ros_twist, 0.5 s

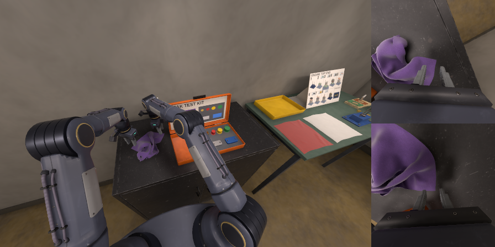R 626 -23 42, -5 -12 -99, 94 -33 0, 34. L 572 162 42, 0 0 -100, 57 82 0, 34. Base. Camera 53 -22 650, 68 -20 -70, -28 -96 0

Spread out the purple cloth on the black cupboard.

right_twist: {linear: {x: -0.001, y: 0.002, z: -0.038}, angular: {x: 0.00, y: 0.00, z: 0.00}}
right_gripper: {position: 0.034}
left_twist: {linear: {x: -0.002, y: -0.001, z: -0.038}, angular: {x: -0.01, y: -0.02, z: 0.00}}
left_gripper: {position: 0.034}
cmd_vel: {linear: {x: 0.000, y: 0.000}, angular: {z: 0.000}}
